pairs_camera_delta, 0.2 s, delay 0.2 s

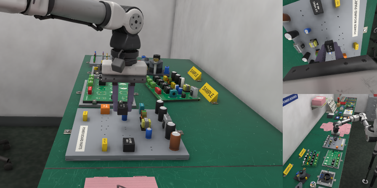R -50 33 722, -7 94 34, -99 -2 -13, 26. Base. Camera 342, 7 -94 -34

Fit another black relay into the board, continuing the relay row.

position x=-36 y=-44 z=+109 rotation rx=+0.1 ry=+0.0 rz=+0.1 grip=-26 | base forward=+0 left=+0 turn_left=+0.0
